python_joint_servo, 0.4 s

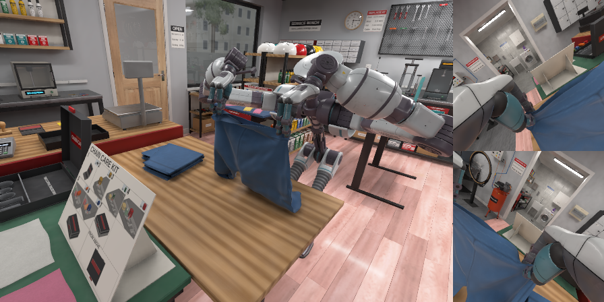R joints 130 47 -62 113 -114 88 -130, 757 -129 348, 19 4 -98, 96 20 20, 0, tips 20 44 153, 31 63 155, 6 63 154. L joints 135 53 -70 115 63 -87 58, 765 191 341, 24 0 -97, -97 1 -24, 0, tips 22 -45 154, 32 -63 155, 5 -58 154. Torso joints 283. Base. Camera 1432 557 572, -67 -63 -39, -69 72 5
right.servo_j([2.275, 0.814, -1.083, 1.969, -1.986, 1.533, -2.267])
right.gripper.move(0.000)
right.move_thumb(0.020, 0.044, 0.153)
right.move_index(0.031, 0.063, 0.155)
right.move_middle(0.006, 0.063, 0.154)
left.servo_j([2.359, 0.919, -1.216, 2.007, 1.091, -1.524, 1.010])
left.gripper.move(0.000)
left.move_thumb(0.022, -0.045, 0.154)
left.move_index(0.032, -0.063, 0.155)
left.move_middle(0.005, -0.058, 0.154)
torso.move(0.283)
base.move(0.000, 0.000, 0.000)

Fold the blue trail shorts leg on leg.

right.servo_j([2.234, 0.753, -1.149, 1.826, -2.031, 1.490, -2.297])
right.move_thumb(0.025, 0.074, 0.141)
right.move_index(0.029, 0.041, 0.146)
right.move_middle(0.007, 0.055, 0.149)
left.servo_j([2.296, 0.857, -1.255, 1.849, 1.071, -1.457, 0.936])
left.move_thumb(0.025, -0.077, 0.141)
left.move_index(0.028, -0.043, 0.146)
left.move_middle(0.007, -0.051, 0.150)
torso.move(0.285)
